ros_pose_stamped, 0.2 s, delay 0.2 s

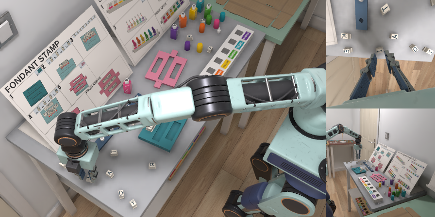R 525 465 62, 0 1 -100, -94 -34 -1, 26. Base. Camera 75 722 1156, 30 -45 -84, -83 -55 0
pose: {position: {x: 0.5247, y: 0.4649, z: 0.0616}, orientation: {x: -0.818, y: 0.576, z: 0.000, w: 0.004}}
gripper: {position: 0.0262}
base: {forward: 0.0000, left: 0.0000, turn_left: 0.000}

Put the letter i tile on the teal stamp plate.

pose: {position: {x: 0.5262, y: 0.4647, z: 0.0341}, orientation: {x: -0.818, y: 0.576, z: 0.000, w: 0.004}}
base: {forward: -0.0002, left: -0.0001, turn_left: 0.000}
